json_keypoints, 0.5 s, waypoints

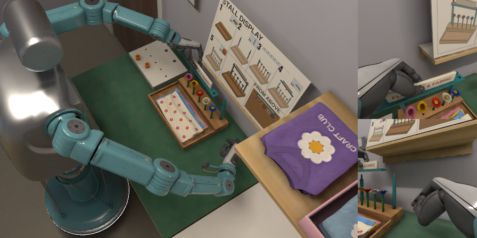R 598 -381 111, 32 77 -56, 88 -2 48, 0, tips 21 44 80, 18 47 124, 6 44 75. L 643 -73 245, 0 -57 -82, -100 0 0, 3, tips 15 -36 125, 22 -54 126, 4 -55 125. Base. Camera 61 -820 1399, 28 42 -86, 85 -53 2
{"right": {"points": [559.9, -473.1, 177.3, 589.5, -380.8, 105.8, 607.0, -381.2, 115.3], "thumb": [21.1, 43.8, 80.4], "index": [17.7, 47.4, 124.4], "middle": [5.7, 43.5, 74.9]}, "left": {"points": [643.6, -5.0, 343.9, 631.7, -73.4, 245.3, 654.6, -73.5, 245.3], "thumb": [15.0, -36.4, 124.7], "index": [21.5, -53.7, 125.6], "middle": [3.9, -55.1, 125.4]}, "base": [0.0, 0.0, 0.000]}

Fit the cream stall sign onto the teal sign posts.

{"right": {"points": [559.8, -473.1, 177.4, 589.3, -380.7, 106.0, 606.9, -381.2, 115.5], "thumb": [21.1, 43.9, 80.5], "index": [17.7, 47.4, 124.7], "middle": [5.7, 43.5, 74.8]}, "left": {"points": [645.9, -31.2, 343.3, 635.8, -99.7, 244.8, 655.8, -99.8, 244.8], "thumb": [17.1, -53.3, 118.7], "index": [20.3, -42.3, 120.8], "middle": [4.2, -51.2, 123.6]}, "base": [0.0, 0.1, 0.000]}
